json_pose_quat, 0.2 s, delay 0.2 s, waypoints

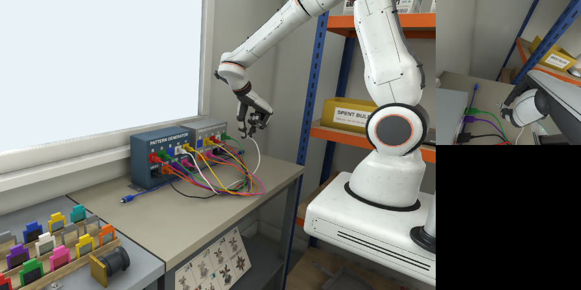R 556 -157 143, 15 -5 -99, -39 -92 -1, 0, tips 22 52 176, 23 81 178, 9 64 89, -14 60 79, -31 59 72. Base. Camera 6 783 427, 56 -77 -30, -79 -60 6
{"arm": {"position": [0.556, -0.157, 0.143], "rotation": [0.011, 0.977, -0.196, 0.080], "gripper": 0.000, "thumb": [0.022, 0.052, 0.176], "index": [0.023, 0.081, 0.178], "middle": [0.009, 0.064, 0.089], "ring": [-0.014, 0.060, 0.079], "little": [-0.031, 0.059, 0.072]}, "base": [0.000, 0.000, 0.000]}

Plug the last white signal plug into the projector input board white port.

{"arm": {"position": [0.567, -0.119, 0.133], "rotation": [-0.001, 0.995, -0.055, 0.085], "thumb": [0.025, 0.078, 0.167], "index": [0.027, 0.057, 0.169], "ring": [-0.014, 0.061, 0.079], "little": [-0.030, 0.059, 0.072]}}
